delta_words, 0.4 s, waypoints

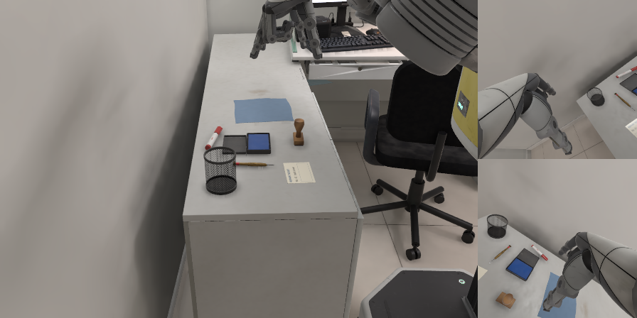R 117 355 1239, 0 100 0, -100 0 3, 69, tips 9 -8 134, 17 108 135, 7 47 80, -11 43 71. L 83 251 831, 0 100 0, 100 0 -6, 73, tips 9 10 133, 17 -111 135, 6 -47 80, -11 -44 71. Camera 645, -1 51 86, 100 2 0

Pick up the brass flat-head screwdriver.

R left 27 down 26 near 58 ccw 15 close 25t503517498i500481495m500500500r500500500 L left 1 down 1 tipaway 0 open 1t500500500i500498500m500500500r500500500
